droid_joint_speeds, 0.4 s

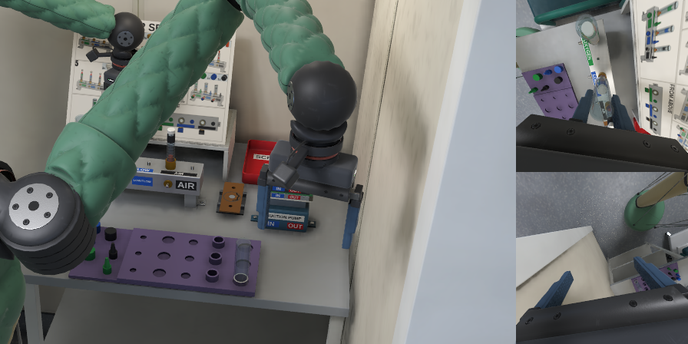R joints 121 14 53 130 49 91 26, 81 -649 565, 0 0 -100, 0 100 0, 110. L joints 111 16 -119 91 111 -68 142, 807 -58 248, 0 0 -100, 97 -24 0, 33. Torso joints 763. Base. Camera -872 -811 1272, 82 20 -54, 28 -96 7

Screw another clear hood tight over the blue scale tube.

[0.00, 0.00, 0.00, 0.00, 0.00, 0.00, 0.00, 0.00, -0.06, -0.02, -0.04, -0.01, -0.04, 0.06, 0.01, 0.74, -0.001, 0.000, 0.000, 0.000]
